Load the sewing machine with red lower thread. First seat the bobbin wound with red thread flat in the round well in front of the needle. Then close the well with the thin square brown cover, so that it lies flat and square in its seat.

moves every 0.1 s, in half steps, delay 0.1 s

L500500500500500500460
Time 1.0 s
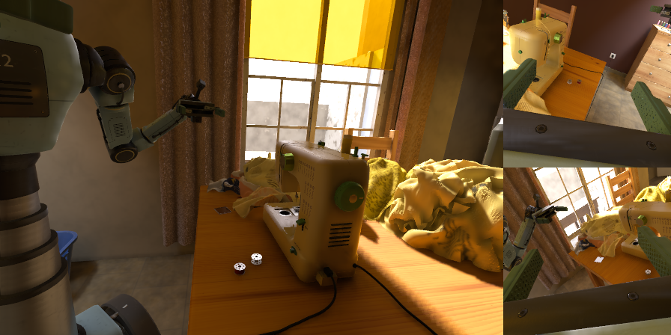C515 R448484311543507590589512456110e362521262 L465507436542508410410495458110e380543473

L505504491502500502460
L515512475504498504460
L527522459507498509460
L536530444511496513463
L544538432512494515500
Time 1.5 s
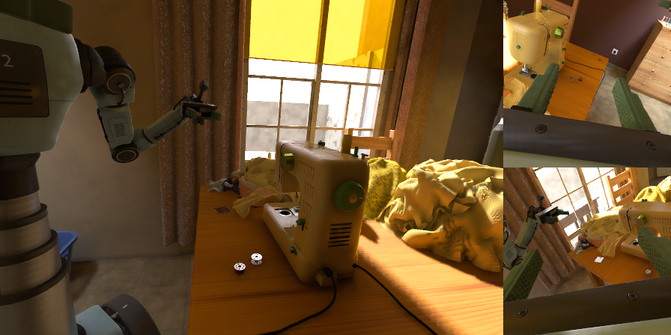C515 R448484311543507590589512456110e362521262 L468510431542512410410493457063e381543474

L549544425514494518500
L549546419514494520500
L549546417516492520500
L546544415516492518500
L540544412516490518500
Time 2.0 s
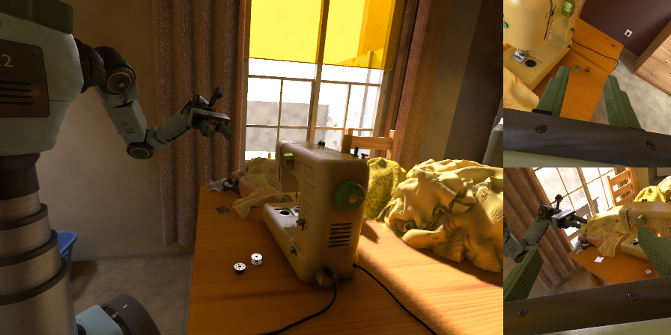C515 R448484311543507590589512456110e362521262 L482523408543532416415484450040e395541481

L532542409518488518500e599500493
L523540406518488518500e606510474
L521538406520484516500e610516454
L523538406523480515500e612520430
L524534410523476515500e605524405
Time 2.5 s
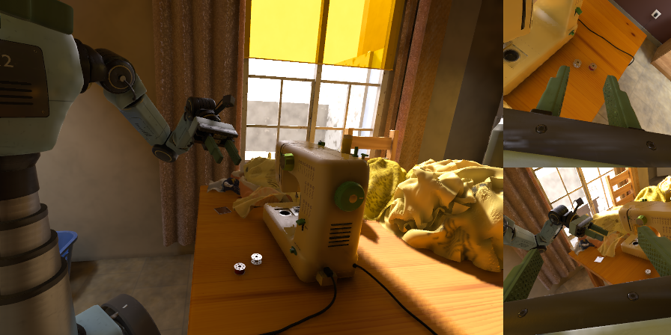C515 R448484311543507590589512456110e362521262 L488533385545550426423480439040e423542477

L523534416523472513500e589528387
L519536422523470511500e568528377
L514540425521470508500
L507536434518474504500e553494421
L502530450512480499500e584444483
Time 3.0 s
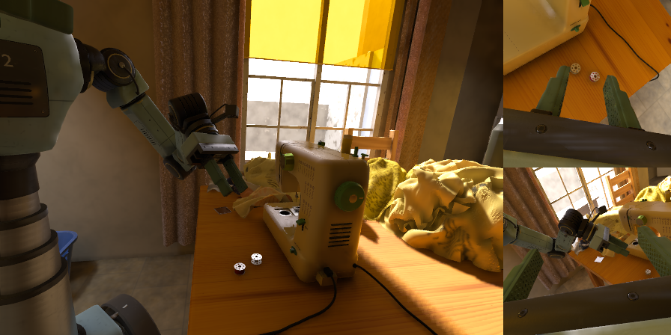C515 R448484311543507590589512456110e362521262 L494545361555569454445489417040e444549447

L500530466508484499500e605406514
L499534470506484499500e600398501
L499534474504486496500e584400485
L496534479503490494500e571404480
L495534487501492494500e560406470
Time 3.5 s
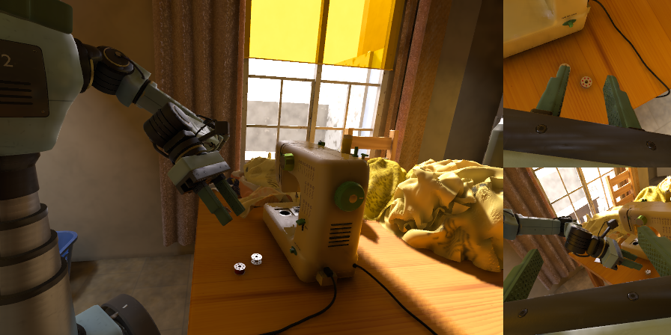C515 R448484311543507590589512456110e362521262 L494552352564570467458496410040e468527443

L497532490501490494500e551410457
L497530490501492492500e540418446
L497530490501492492500e529430439
L498520496e515456457
L498508500500498498500e506482485
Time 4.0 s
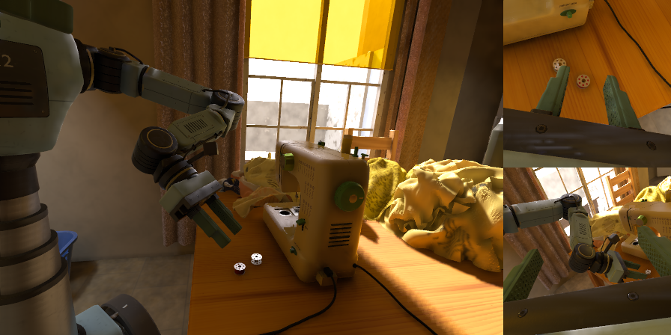C515 R448484311543507590589512456110e362521262 L494561348572564474466500406040e480505430

Le500498496
hold
L500502500502500502495
L508514497e501498494
L517526492500500500495e504492486
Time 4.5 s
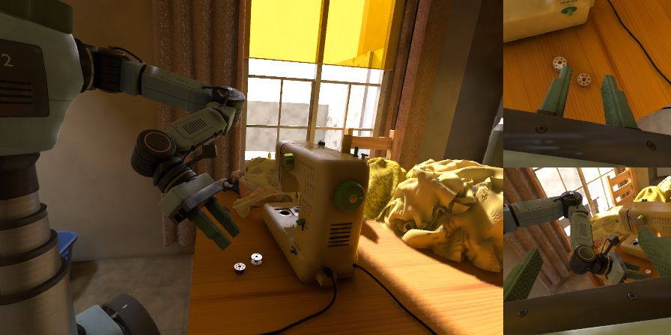C515 R448484311543507590589512456110e362521262 L494561349572564474466500406035e481503428

L519536490e504488480
L517540492e503486474
L515536494e503486474
L510530497e501492476
L504518498e502492486
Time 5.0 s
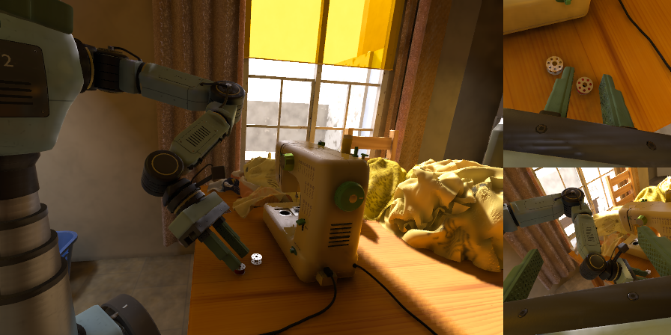C515 R448484311543507590589512456110e362521262 L499571347572564474466500406030e482500422

L500506498
hold
L500500500500500500495
hold
L500500502500500500495
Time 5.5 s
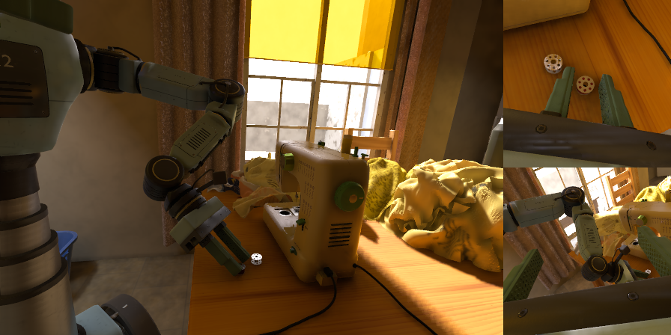C515 R448484311543507590589512456110e362521262 L499573346572564474466500406025e482499420

L500500502500500500495
L500500500
L500500500500500500495
hold
L500500500500500500495
hold
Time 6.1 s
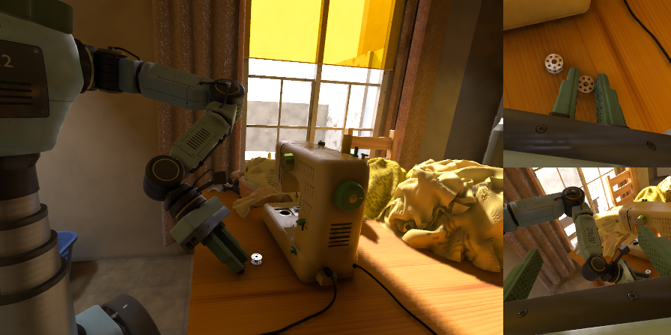C515 R448484311543507590589512456110e362521262 L499573347572564474466500406019e482499421

hold
L501482506500496500500
L504462517500492500500
L508450533500484500500
L512450552500476500500
L516456570500470500500e502478536
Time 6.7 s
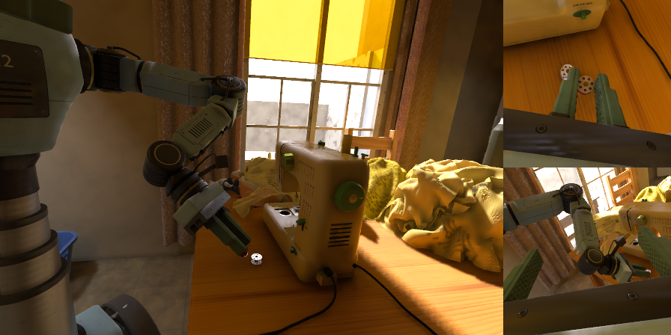C515 R448484311543507590589512456110e362521262 L500565352574564480475500403019e483496424

L519466583500464500500e502478540
L524474587500462500500
L528484588502464500500
L529492582502468500500
L526500573500472500500
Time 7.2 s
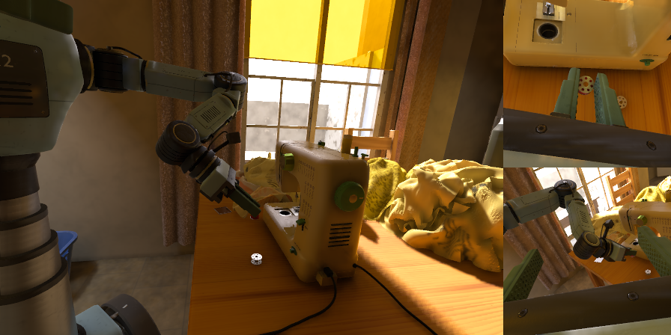C515 R448484311543507590589512456110e362521262 L506557374576565505507500400018e482491436

L522502557500480498500
L516502538500486500495e496496518
L508500519500492500500e499492506
hold
hold
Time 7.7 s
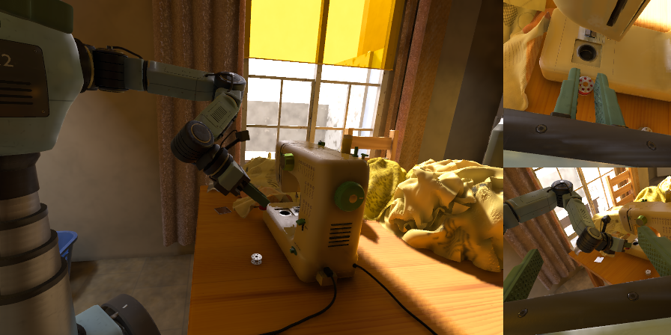C515 R448484311543507590589512456110e362521262 L511557385575564516521500402018e481491443

hold
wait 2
L516500504
L533500508500498500500
L549498512
L553500512500498500500
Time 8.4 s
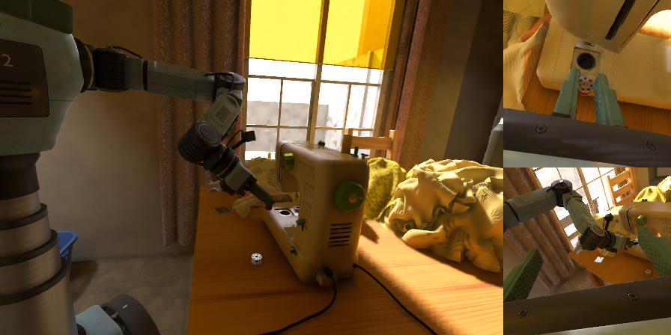C515 R448484311543507590589512456110e362521262 L514557386575564516522500402018e481490444

L545504511500498500500
L533510508
L518516504
L504518500
L500518500
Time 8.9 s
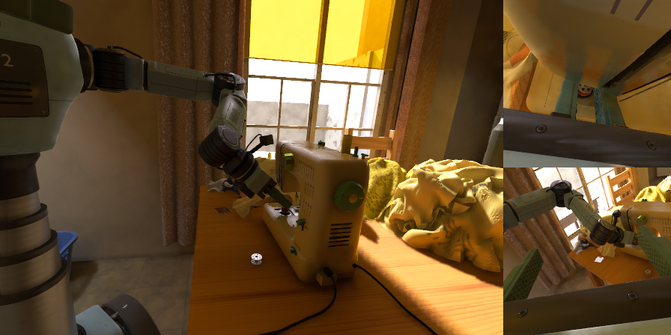C515 R448484311543507590589512456110e362521262 L524560389575564517523500403018e481491446

L500516500
L500514500
L500512500
L500508500
hold
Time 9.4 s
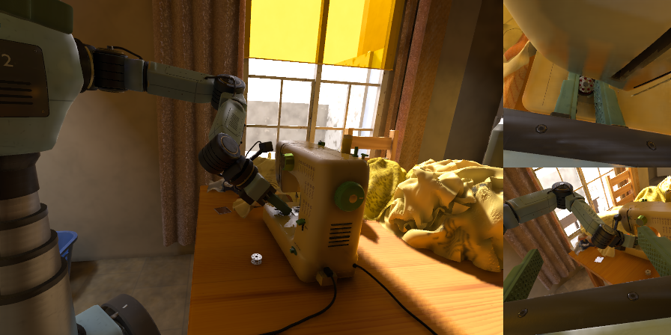C515 R448484311543507590589512456110e362521262 L524563389575564518523500403018e481493445

hold
L500500500500500500500
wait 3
L500500500500500500510
L500500500500500500505
hold
hold
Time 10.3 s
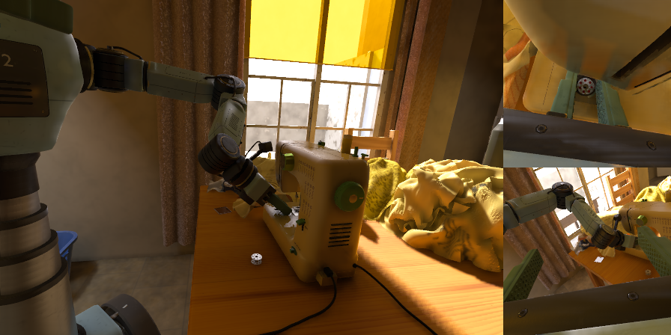C515 R448484311543507590589512456110e362521262 L524563389575564518523500403022e481493445

L498496498
L492482497500500502500
L479470494500498502500
L453472491498496500500
L432484494498492502500
L418496511500488504500
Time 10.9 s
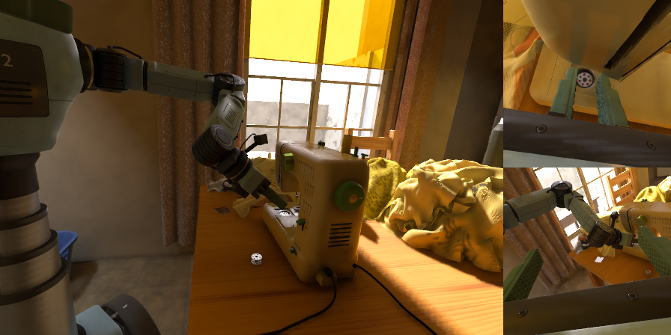C515 R448484311543507590589512456110e362521262 L521559388574564518524500403023e481491445

L412506530500484504537e498512500
L416514551500482504500e494514515
L422520564499480506500e491514527
L428522568497480506500e489512529
L433520563498480504500e489516529
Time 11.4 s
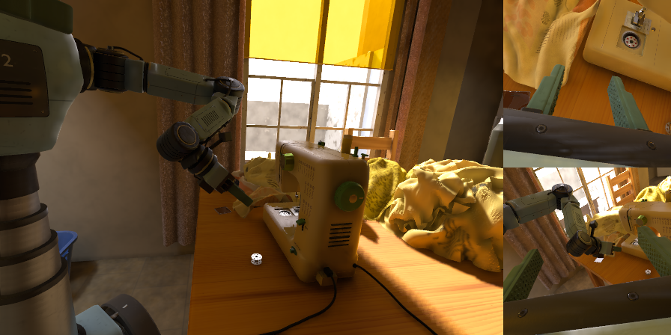C515 R448484311543507590589512456110e362521262 L499560395569567526536500407051e480495448

L442516554500484504500e489516525
L453514543500488504500
L464510532500490504500
L477506522500492502500
L491504509
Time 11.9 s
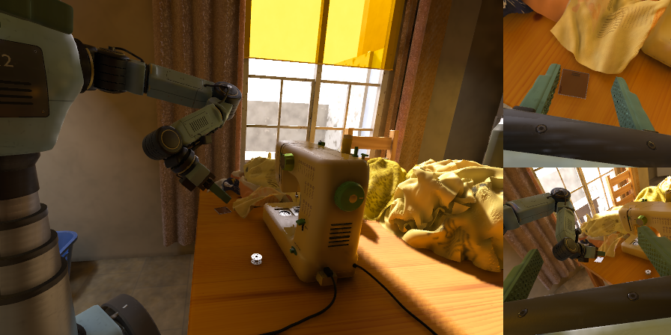C515 R448484311543507590589512456110e362521262 L482564410561571535550499414060e477498454

L498502502
hold
hold
L506512503500502500495
L509524505
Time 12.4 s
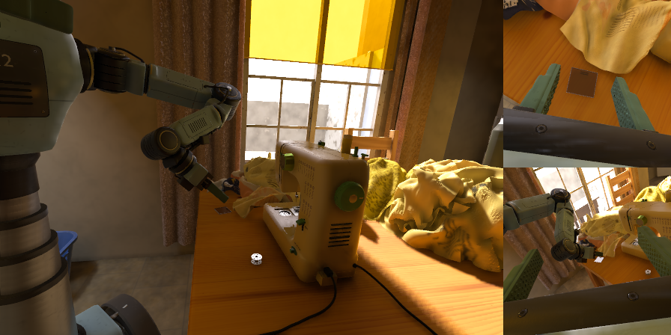C515 R448484311543507590589512456110e362521262 L481565412561571536552500414060e476499455

L511532507500502500495
L511532507500502500495
L508528505
L504522502
L500516500
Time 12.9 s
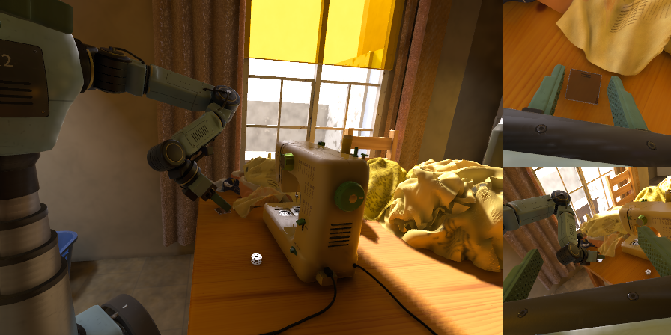C515 R448484311543507590589512456110e362521262 L483573413561570536550500414050e476501455

L500512500
L500508500
hold
L500504500500500502500
L500504500500500502495
hold
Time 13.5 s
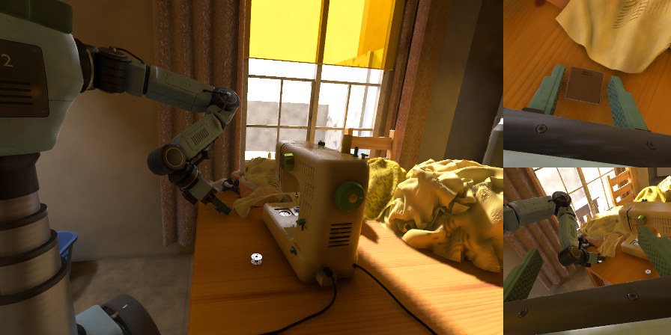C515 R448484311543507590589512456110e362521262 L483575413562570536550500414050e476502455

L500504500500500500495
hold
L500504500500500502495
hold
L500504500498500502495
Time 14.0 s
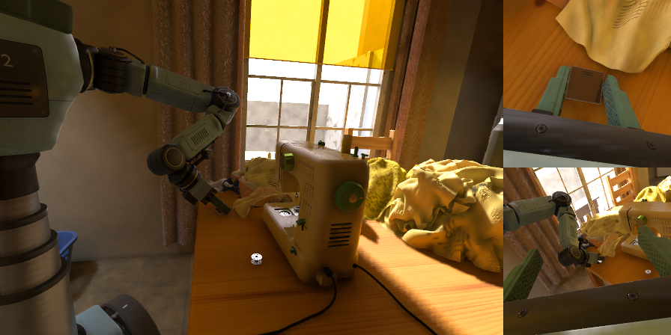C515 R448484311543507590589512456110e362521262 L483575413561570536550500414040e476502455

hold
L500504500500500500500
hold
hold
L504486496500502500500
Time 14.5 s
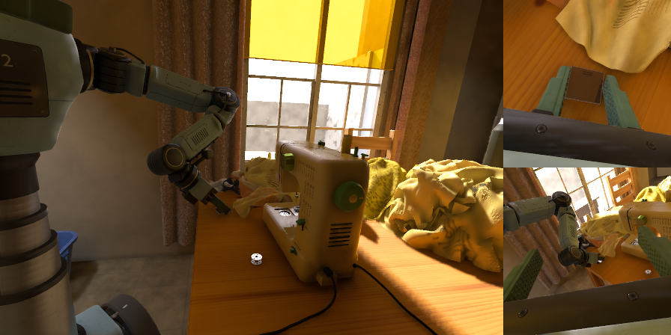C515 R448484311543507590589512456110e362521262 L483575413561570536550500414039e476502455

L509468491500504500500
L519452478500508498500e506474497
L528446465500512496500e511468489
L542446448503516494500
L553452436503520492500
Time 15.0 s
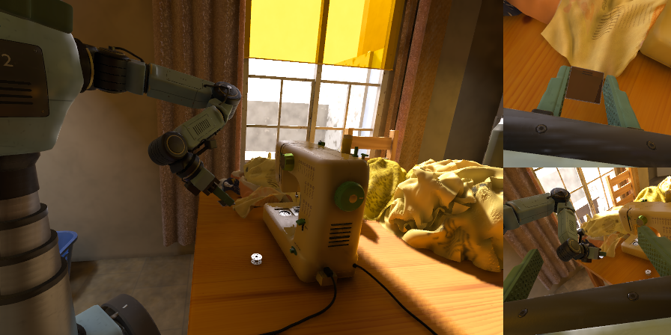C515 R448484311543507590589512456110e362521262 L487566409564569532545500411039e477497454

L562464430503522492500
L566478431503520494500
L561490440503516494500
L552496451501514494500e509490475
L540500464500512496500e506490481
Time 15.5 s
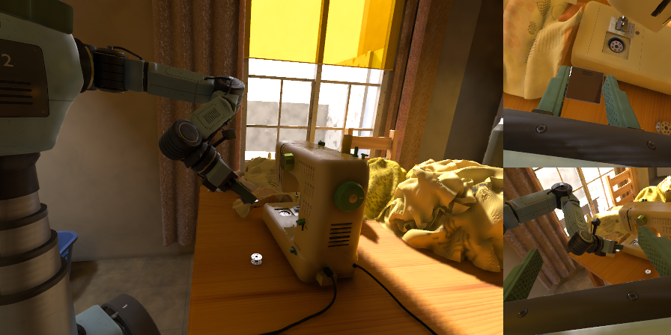C515 R448484311543507590589512456110e362521262 L503557391573565522529500404039e480493446

L527502477500508498500
L513502487
hold
hold
hold
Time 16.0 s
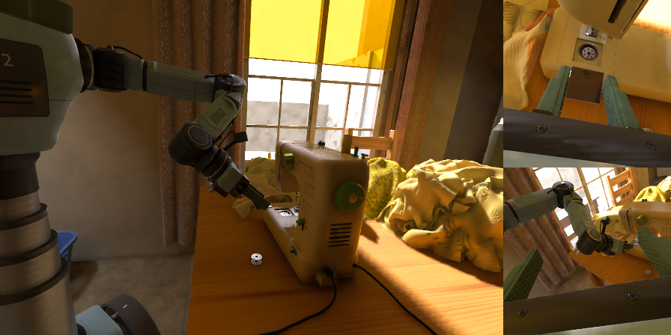C515 R448484311543507590589512456110e362521262 L510558385575563518523500403039e481492442

hold
L520500504498500500500
L539500508
L555502512496500500500
L559504513494502497500
L549510512494502497500
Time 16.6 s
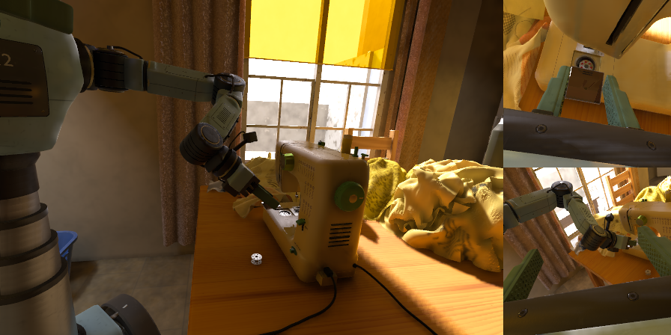C515 R448484311543507590589512456110e362521262 L515558387575563517523499403039e481491445

L529518507
L514518504
L504516500
L498512500
L494506501
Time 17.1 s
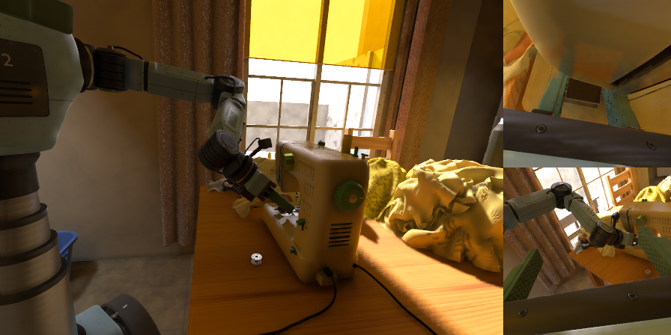C515 R448484311543507590589512456110e362521262 L525562389576563515522496403039e480493447

L494502501
L494502501
hold
L496502500
hold
hold
L500500500500500500500
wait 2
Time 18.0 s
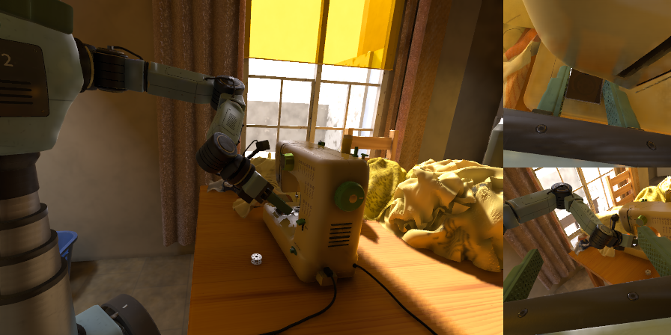C515 R448484311543507590589512456110e362521262 L524562389577562515522496403039e480493447

hold
L500500500500500500510
L500500500500500500508
hold
hold
L498494500
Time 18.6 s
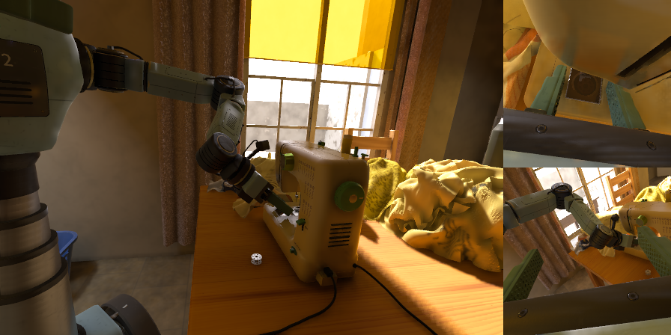C515 R448484311543507590589512456110e362521262 L524562389577562515522496403047e480493447

L490480499500500502500
L474472495
L453476489
L435480485500500498500
L424480481502500496500
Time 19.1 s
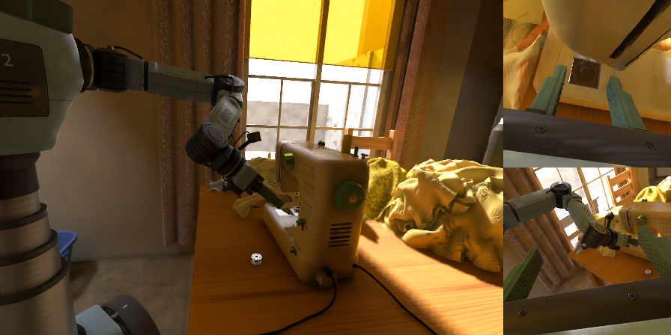C515 R448484311543507590589512456110e362521262 L518558388576563515522496403047e480492447

L422478481505498492500e511500457
L430478482507498491500e515484441
L447480486507498491500e513478441
L461484492507498491500e510478447
L474490495e505482458
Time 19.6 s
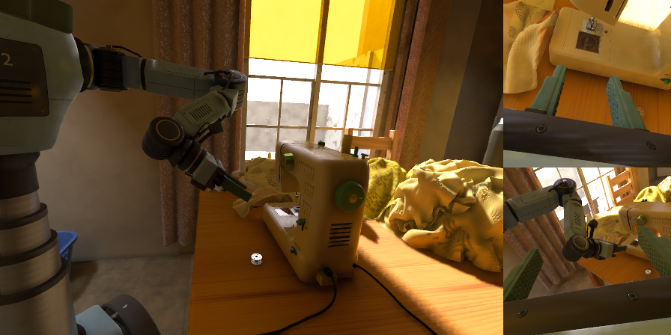C515 R448484311543507590589512456110e362521262 L498551383581556518523498403047e483490436

L488494497502500498500
hold
hold
hold
hold
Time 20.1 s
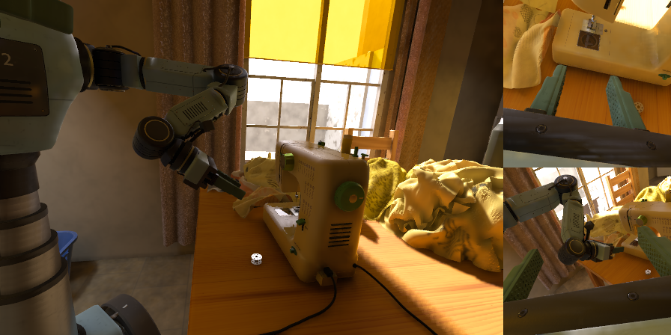C515 R448484311543507590589512456110e362521262 L496550382582555519523500403047e483488431

hold
hold
hold
hold
hold
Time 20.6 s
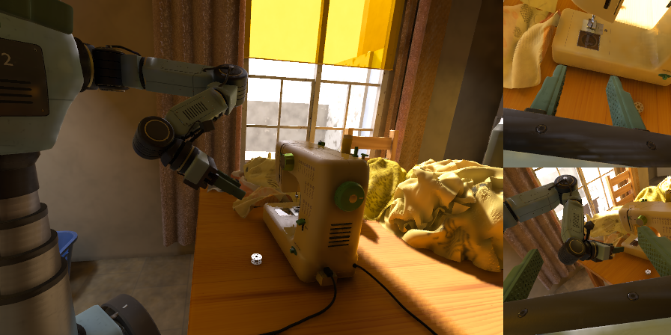C515 R448484311543507590589512456110e362521262 L496550382581555519523500403047e483488431

done
